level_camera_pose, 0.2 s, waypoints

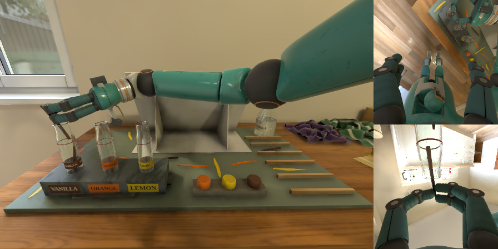R -293 91 300, -80 20 -57, 58 0 -81, 0, tips 0 -10 129, 12 6 130, -12 6 130. L -222 -136 154, -1 100 0, 70 0 72, 126, tips 0 75 145, 12 -74 147, -12 -74 147. Base. Head -46 21. Camera 293, 0 36 93, 100 0 0
R427523325420520443558500419000t500500500i500500500m500500500 L444466288499600500570500572126t500500500i500500500m500500500 B500500500 E500500

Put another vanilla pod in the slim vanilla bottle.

R427523325420521443558500419006t500496500i500504500m500504500 E501500
